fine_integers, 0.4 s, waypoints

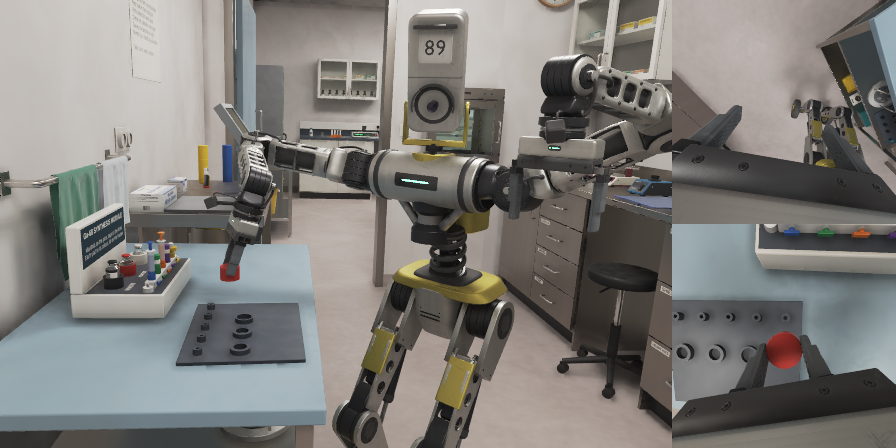R 438 -278 908, 27 -14 -95, -45 -89 0, 43. L 325 396 1119, 0 0 -100, 0 -100 0, 110. Base. Camera 1135 682 1268, -72 -66 -21, -68 74 3
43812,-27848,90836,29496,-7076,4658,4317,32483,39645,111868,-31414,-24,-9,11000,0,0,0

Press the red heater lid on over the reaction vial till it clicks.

50026,-39696,100431,28981,-8577,4565,3318,32480,39668,111885,-31414,-23,-9,11000,2,11,5
